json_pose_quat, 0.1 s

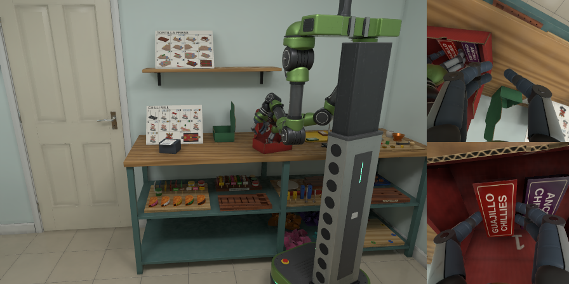R 528 -46 916, 12 -8 -99, 8 99 -7, 51, tips 0 -34 145, 12 35 146, -12 34 147. L 462 156 1040, 36 -17 -92, 13 98 -13, 20, tips 0 19 146, 12 -18 146, -12 -17 146. Base. Camera -1032 1237 1542, 85 -43 -30, -45 -89 -1
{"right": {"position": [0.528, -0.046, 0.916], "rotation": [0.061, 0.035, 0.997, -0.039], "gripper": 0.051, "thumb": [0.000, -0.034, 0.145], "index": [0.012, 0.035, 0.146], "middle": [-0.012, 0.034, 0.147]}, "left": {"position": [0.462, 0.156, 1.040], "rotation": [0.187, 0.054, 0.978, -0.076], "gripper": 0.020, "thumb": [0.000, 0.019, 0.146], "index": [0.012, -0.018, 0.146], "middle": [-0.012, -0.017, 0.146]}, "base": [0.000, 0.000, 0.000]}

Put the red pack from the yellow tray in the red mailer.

{"right": {"position": [0.527, -0.047, 0.902], "rotation": [0.059, 0.038, 0.997, -0.039], "gripper": 0.036, "thumb": [0.000, -0.033, 0.145], "index": [0.012, 0.034, 0.146]}, "left": {"position": [0.462, 0.156, 1.041], "thumb": [0.000, 0.020, 0.145], "index": [0.012, -0.017, 0.147], "middle": [-0.012, -0.017, 0.147]}}
